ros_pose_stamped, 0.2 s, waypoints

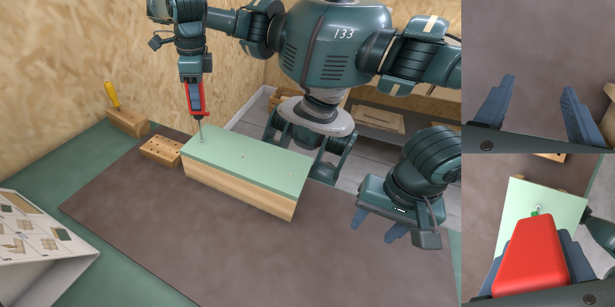R 405 -178 1129, 1 -2 -100, -78 -63 1, 42. L 414 299 1009, 0 0 -100, 17 -99 0, 51. Base. Camera 750 218 1429, -55 -46 -70, -62 78 -2
right_pose: {position: {x: 0.4048, y: -0.1777, z: 1.1294}, orientation: {x: 0.902, y: -0.432, z: 0.007, w: 0.008}}
right_gripper: {position: 0.0418}
left_pose: {position: {x: 0.4135, y: 0.2989, z: 1.0088}, orientation: {x: 0.996, y: 0.084, z: -0.001, w: 0.002}}
left_gripper: {position: 0.0505}
base: {forward: 0.0000, left: 0.0000, turn_left: 0.000}

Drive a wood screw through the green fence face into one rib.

right_pose: {position: {x: 0.4061, y: -0.1786, z: 1.1161}, orientation: {x: 0.896, y: -0.444, z: 0.006, w: 0.007}}
right_gripper: {position: 0.0319}
left_pose: {position: {x: 0.4147, y: 0.2982, z: 1.0083}, orientation: {x: 0.996, y: 0.084, z: -0.001, w: 0.005}}
base: {forward: 0.0000, left: 0.0001, turn_left: 0.000}
